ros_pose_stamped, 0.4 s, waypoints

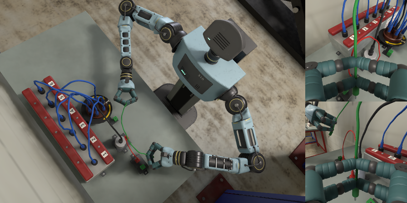R 460 -91 192, 62 78 -9, 79 -62 1, 0, tips 19 -4 108, 19 5 108, -19 7 108, -19 -7 108. L 535 152 225, 57 -63 -52, -74 -67 1, 0, tips 19 5 108, 19 -6 109, -19 -7 108, -19 7 108. Base. Camera 718 131 1263, -33 -14 -93, -76 63 17
right_pose: {position: {x: 0.4600, y: -0.0906, z: 0.1923}, orientation: {x: -0.663, y: -0.327, z: -0.608, w: 0.289}}
right_gripper: {position: 0.0000}
right_thumb: {thumb_x: 0.0186, thumb_y: -0.0041, thumb_z: 0.1077}
right_index: {index_x: 0.0186, index_y: 0.0049, index_z: 0.1076}
right_middle: {middle_x: -0.0186, middle_y: 0.0068, middle_z: 0.1077}
right_ring: {ring_x: -0.0186, ring_y: -0.0069, ring_z: 0.1082}
left_pose: {position: {x: 0.5346, y: 0.1518, z: 0.2248}, orientation: {x: 0.800, y: -0.351, z: 0.445, w: 0.199}}
left_gripper: {position: 0.0000}
left_thumb: {thumb_x: 0.0186, thumb_y: 0.0046, thumb_z: 0.1080}
left_index: {index_x: 0.0186, index_y: -0.0057, index_z: 0.1085}
left_middle: {middle_x: -0.0186, middle_y: -0.0069, middle_z: 0.1080}
left_ring: {ring_x: -0.0186, ring_y: 0.0068, ring_z: 0.1077}
base: {forward: 0.0000, left: 0.0000, turn_left: 0.000}

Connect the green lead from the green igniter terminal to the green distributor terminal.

right_pose: {position: {x: 0.4907, y: -0.0900, z: 0.1962}, orientation: {x: -0.701, y: -0.148, z: -0.687, w: 0.126}}
right_thumb: {thumb_x: 0.0186, thumb_y: 0.0118, thumb_z: 0.0900}
right_index: {index_x: 0.0186, index_y: -0.0175, index_z: 0.0798}
right_middle: {middle_x: -0.0186, middle_y: -0.0160, middle_z: 0.0797}
right_ring: {ring_x: -0.0186, ring_y: 0.0159, ring_z: 0.0794}
left_pose: {position: {x: 0.5539, y: 0.1812, z: 0.2084}, orientation: {x: 0.756, y: -0.237, z: 0.581, w: 0.186}}
left_thumb: {thumb_x: 0.0186, thumb_y: -0.0034, thumb_z: 0.1009}
left_index: {index_x: 0.0186, index_y: 0.0079, index_z: 0.0964}
left_middle: {middle_x: -0.0186, middle_y: 0.0052, middle_z: 0.0970}
left_ring: {ring_x: -0.0186, ring_y: -0.0052, ring_z: 0.0976}
